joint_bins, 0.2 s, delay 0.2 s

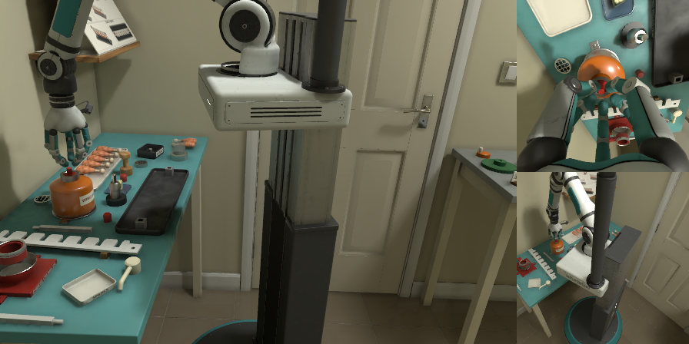R joints 20 43 112 1 24 -116, 509 -157 156, 0 0 -100, -10 99 0, 24, tips 0 -20 146, 18 -6 146, 12 16 146, -11 17 146, -18 -6 146. Torso joints 911. Base. Camera 272 965 591, -23 -89 -40, -97 23 5

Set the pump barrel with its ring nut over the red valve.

141 128 145 129 111 122 72 128 128 128 128 128 128 127 127 128 129 127 128 128 128 128 128 128 128 128
